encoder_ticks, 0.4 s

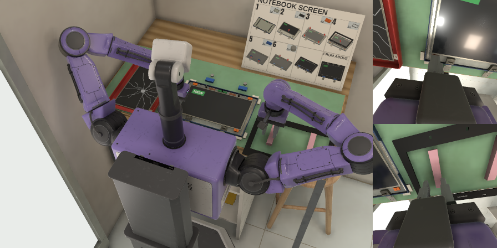R joints 152 64 39 137 -41 -93 88, 349 -225 54, 0 1 -100, -1 -100 -1, 29. L joints 152 37 42 134 -34 -72 87, 342 136 53, 0 0 -100, 0 -100 0, 0. Torso joints 637. Base. Camera -562 -357 1228, 56 28 -78, 39 -92 -6
3774,2779,2490,3611,1583,988,3050,29,3781,2467,2531,3576,1664,1232,3035,0,637,0,0,2048

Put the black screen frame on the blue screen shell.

3817,3113,2466,3555,1596,614,3027,29,3788,2484,2521,3559,1675,1205,3016,0,638,0,0,2048
